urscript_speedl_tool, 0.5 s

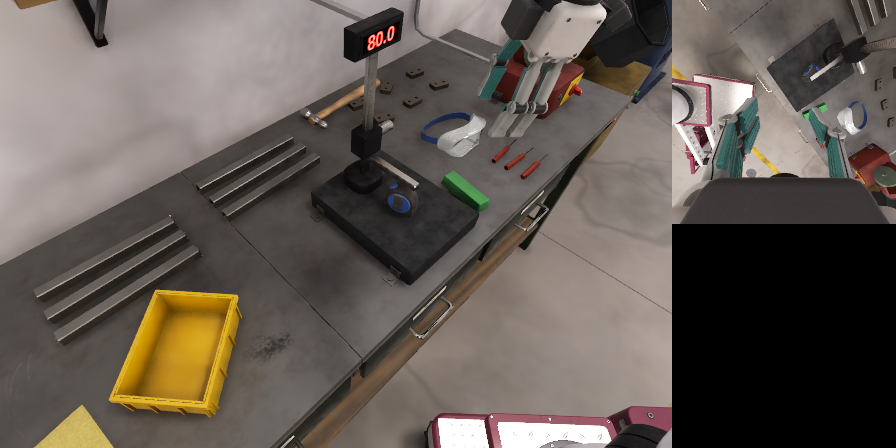R 213 295 444, -14 98 11, -14 -13 98, 65. Camera 662, -1 77 63, 100 1 0

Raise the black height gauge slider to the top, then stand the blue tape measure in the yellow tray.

speedl(in_tool([-0.012, 0.162, 0.157, -0.33, 0.34, -0.47]), a=5)
rq_move(118)
